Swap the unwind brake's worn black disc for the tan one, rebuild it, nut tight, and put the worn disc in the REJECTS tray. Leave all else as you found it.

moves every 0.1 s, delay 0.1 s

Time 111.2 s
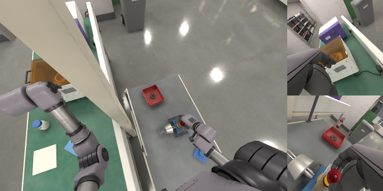C566 R572703288499600499463500593028t509526624i522568625m505571625r488542556l472540551e617623201 L401627307500600500550500413096t515512623i526395624m505394625r484394622l460398603e455628240 E470566

R505500502500527498500t515541481i498482494m500478491
R505500501500524499500
R502500501500516499500t516541481m500481492
Rt516540482m500483493
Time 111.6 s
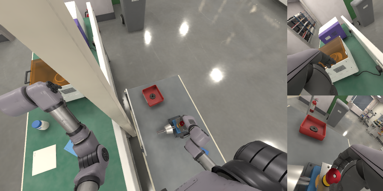C566 R572703289499600500503500600027t508527623i522568625m505568624r488543556l472540551e603628194 L401627307500600500550500413096t515512623i526395624m505394625r484394622l460398603e455628240 E470566

hold
Rt518539483
R501499501500503500500
R501499501500508500500t519539483m500484493
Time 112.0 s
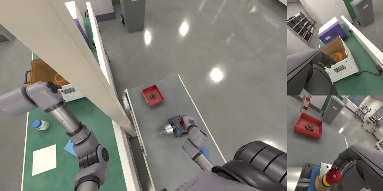C566 R572703289500600500507500600027t507527623i522568625m505568624r488543556l472540551e602629193 L401627307500600500550500413096t515512623i526395624m505394625r484394622l460398603e455628240 E470566

R501500501500514500500
R501500501499518499500
R500500500499518500500t520539483i498482494m500485494
R500500500500512500500
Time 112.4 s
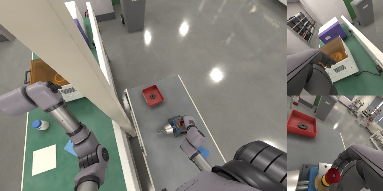C566 R572703289500600500522500598026t509526623i522568625m505567624r488543556l472540551e597631193 L401627307500600500550500413096t515512623i526395624m505394625r484394622l460398603e455628240 E470566

hold
Rt520539482i498481494
hold
R499499501500504500500t521540481
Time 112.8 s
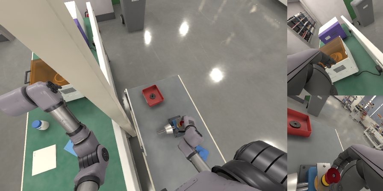C566 R573703289500600500530500595027t509526623i522569625m505567624r488543556l472540551e594632192 L401627307500600500550500413096t515512623i526395624m505394625r484394622l460398603e455628240 E470566

R499500501500509500500
R499500501500514500500
R499500501500518500500
R499500501500518500500
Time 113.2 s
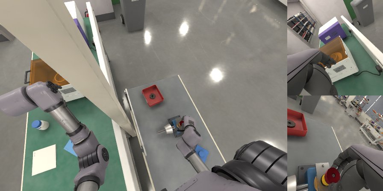C566 R573703289500600500540500592027t511526624i522569625m505567624r488543556l472540551e592633192 L401627307500600500550500413096t515512623i526395624m505394625r484394622l460398603e455628240 E470566

R498500501500513500500t519539482m499487495
hold
hold
R498500501500509500500m499487495
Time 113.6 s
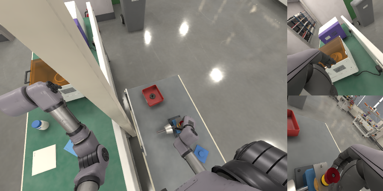C566 R573703289500600500550500586027t510526624i522569625m505567624r488543556l472540551e588634193 L401627307500600500550500413096t515512623i526395624m505394625r484394622l460398603e455628240 E470566

R499500501500516500500m499487495
R498500501500519500500m499487495
R498500502500518500500m499487495
R499500502500513500500
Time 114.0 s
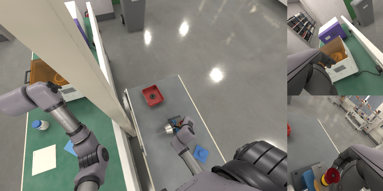C566 R573703289500600500564500577027t509526624i522569625m505567624r488543556l472540551e584636194 L401627307500600500550500413096t515512623i526395624m505394625r484394622l460398603e455628240 E470566

hold
R495499506t506534486i498481495
Rt504532487m500495498
Rt504524492i499486496m500497499
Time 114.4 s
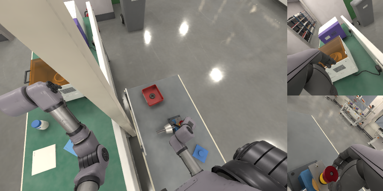C566 R573703288501600499570500572021t511529623i523570625m505561622r488543556l472540551e582637195 L401627307500600500550500413096t515512623i526395624m505394625r484394622l460398603e455628240 E470566

Rt504507499i500495499m500498500
Rt504499501i500500499m500499500
R496499505t504499500i500501500m500500499
Rt504500500i500501500
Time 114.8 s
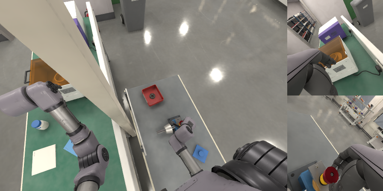C566 R573703288501600500571500571025t510526624i523571625m505561623r488543556l472540551e581637195 L401627307500600500550500413096t515512623i526395624m505394625r484394622l460398603e454628240 E470566

Rt503500499i500501500m500501499
Rt503498500i500503500m500503500
Rt504492500i501507500m500509502r500499503l500499502
Rt505488501i501509500m500516503r500498506l501498505
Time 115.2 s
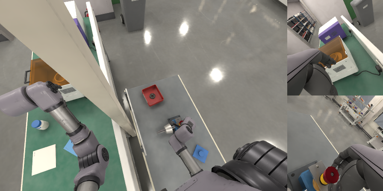C566 R573703288501600500571500570030t511524623i523574625m505564622r488543556l472540551e581637195 L401627307500600500550500413096t515512623i526395624m505394625r484394622l460398603e455628240 E470566

Rt505489501i501506500m500517503r500498508l501498506
Rt502495500i500502500l501498506
Rt499500500i500499500m500502500r500499504l500499504
Rt499503500i500497500m500497500r500500503
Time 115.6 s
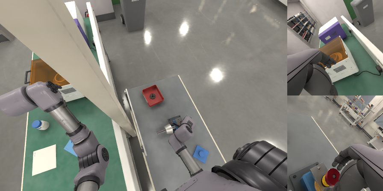C566 R572703289500600500571500571053t516513624i524581625m505582625r489540564l473538557e581638195 L401627307500600500550500413096t515512623i526395624m505394625r484394622l460398603e455628240 E470566

Rl500500501
Rl500500501
hold
hold
R500488500501499500500
